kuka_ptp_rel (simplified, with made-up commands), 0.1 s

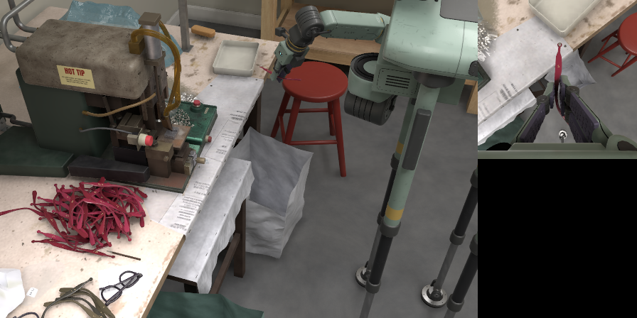R joints 106 88 -64 145 -92 94 76, 531 -197 839, 40 -18 -90, -60 -79 -11, 8. Torso joints 525. Camera 193 1242 1807, 23 -71 -67, -95 -30 0

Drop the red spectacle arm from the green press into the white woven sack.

PTP_REL {A1 2.48, A2 -1.36, A3 -2.86, A4 -0.22, A5 -2.70, A6 -0.21, A7 0.03}
GRIP(0.4)
